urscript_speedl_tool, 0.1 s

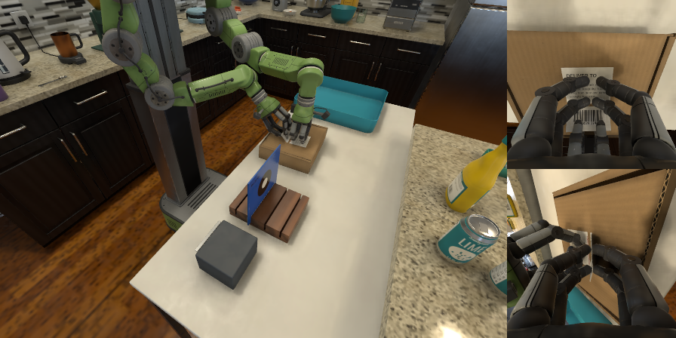R 136 538 783, 64 70 -32, -63 71 32, 0, tips 18 -8 146, 18 8 147, -18 9 146, -18 -7 146. L 191 552 753, 1 100 -2, -45 -1 -89, 8, tips 18 14 143, 18 -11 143, -18 -9 143, -18 9 143. Base. Camera 1443, 1 69 72, 100 -2 0

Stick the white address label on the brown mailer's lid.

speedl(in_tool([-0.002, -0.004, -0.009, 0.00, 0.00, 0.00]), a=5) # right
rq_move(242) # right
set_thumb([0.000, -0.024, 0.000]) # right
set_index([0.000, 0.036, 0.003]) # right
set_middle([0.000, 0.028, 0.001]) # right
set_ring([0.000, -0.024, 0.000]) # right
speedl(in_tool([0.000, 0.000, 0.000, 0.00, 0.00, 0.00]), a=5) # left
rq_move(238) # left
set_thumb([-0.001, 0.017, 0.008]) # left
set_index([0.000, -0.020, 0.011]) # left
set_middle([0.000, -0.024, 0.012]) # left
set_ring([0.000, 0.030, 0.012]) # left
set_base([0.000, 0.000, 0.00])
